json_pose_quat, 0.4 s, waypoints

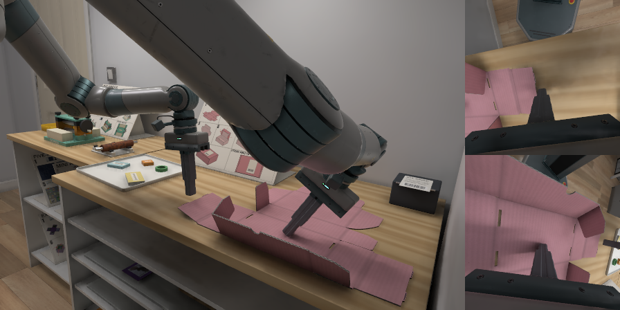R 634 -140 17, -24 45 -86, -27 82 50, 0. L 514 139 42, 4 -12 -99, -32 94 -13, 0. Base. Camera 133 -612 375, 55 79 -26, 83 -56 4
{"right": {"position": [0.634, -0.140, 0.017], "rotation": [0.083, 0.165, -0.950, -0.250], "gripper": 0.000}, "left": {"position": [0.514, 0.139, 0.042], "rotation": [0.008, -0.163, 0.985, -0.062], "gripper": 0.000}, "base": [0.000, 0.000, 0.000]}

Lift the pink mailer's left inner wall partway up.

{"right": {"position": [0.631, -0.139, 0.011], "rotation": [0.086, 0.164, -0.951, -0.249]}, "left": {"position": [0.517, 0.132, 0.018], "rotation": [0.022, -0.167, 0.980, -0.103]}, "base": [0.000, 0.000, -0.001]}
